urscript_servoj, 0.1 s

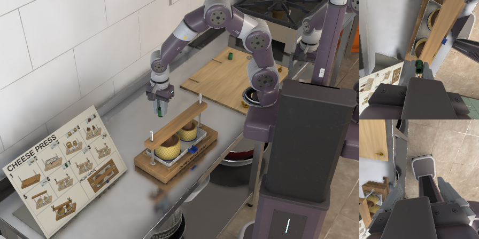R joints -47 8 18 114 0 41 47, 281 48 299, 0 0 -100, 0 -100 0, 94. L joints 107 15 29 98 1 38 -120, -45 545 247, 1 0 -100, -21 -98 -1, 20. Torso joints 821. Base. Camera -1354 89 1361, 74 21 -64, 28 -96 0
servoj([-0.8131, 0.1314, 0.3210, 1.9833, 0.0017, 0.7078, 0.8119]) # right
rq_move(0) # right
servoj([1.8663, 0.2641, 0.5087, 1.7115, 0.0196, 0.6559, -2.0896]) # left
rq_move(200) # left
set_torso([0.821])
set_base([0.000, 0.000, 0.0000])

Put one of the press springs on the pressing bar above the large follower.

servoj([-0.8132, 0.1318, 0.3210, 1.9828, 0.0003, 0.7075, 0.8131]) # right
servoj([1.9675, 0.2952, 0.4722, 1.6530, 0.0023, 0.7191, -2.1764]) # left
rq_move(255) # left
set_base([0.000, 0.000, 0.0001])
